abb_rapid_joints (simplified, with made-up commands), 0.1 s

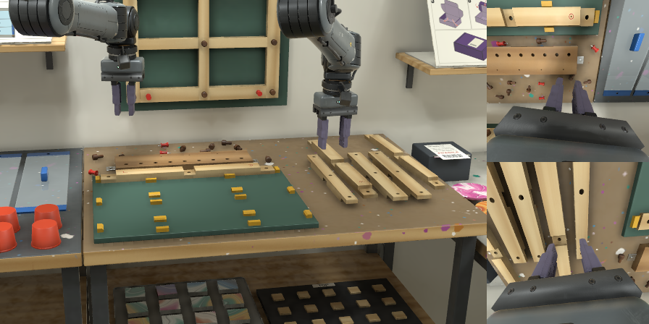R joints -14 -1 39 82 -24 -70 -16, 247 -453 68, 0 1 -100, 0 100 1, 45. L joints 4 -4 -32 78 6 -84 9, 394 24 142, 0 0 -100, 29 96 0, 22. Torso joints 785. Base. Camera -1294 260 608, 90 -28 -33, -30 -95 2
T_ROB_R: MoveAbsJ [-13.5,-0.9,39.2,82.4,-24.2,-69.7,-15.8], v10, fine, tool0;
T_ROB_R: g_MoveTo 44.8;
T_ROB_L: MoveAbsJ [4.2,-3.7,-32.1,77.9,6.2,-83.6,9.2], v10, fine, tool0;
T_ROB_L: g_MoveTo 21.6;
Set_torso [785.4];
Set_base [0.0,0.0,0.0];

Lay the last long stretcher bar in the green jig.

T_ROB_R: MoveAbsJ [-11.8,0.7,40.5,78.6,-22.6,-68.4,-15.0], v200, fine, tool0;
